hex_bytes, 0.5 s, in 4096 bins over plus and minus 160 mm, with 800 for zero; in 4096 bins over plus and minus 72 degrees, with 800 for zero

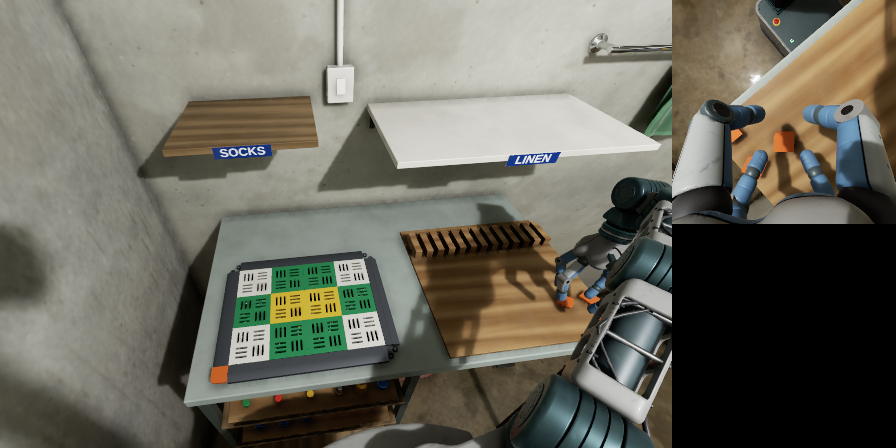R 585 642 452, -15 96 -24, -24 21 95, 71, tips 0 -45 157, 45 0 157, 0 45 158, -45 0 157. Base. Camera 1540, 0 67 74, 100 0 0

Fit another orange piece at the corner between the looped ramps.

7968639CE8008077FF8E6800800800800800800800800800800800800800800800
